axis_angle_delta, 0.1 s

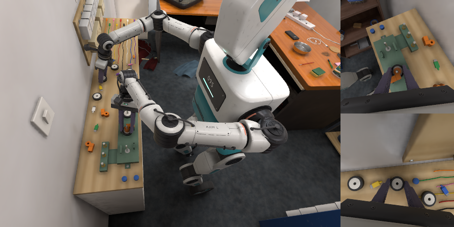R 571 -429 836, 23 -10 -97, -38 -92 0, 48. L 476 -34 869, 15 34 -93, 92 -40 0, 37. Base. Camera 460 404 1617, -23 -53 -82, -96 26 10

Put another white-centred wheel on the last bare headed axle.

right position: -0.1 0.1 1.2; gripper: 3.8
left position: 0.2 0.3 1.0; rotation: -0.02 -0.65 -0.76 0.1
base: 0.0 0.0 0.0
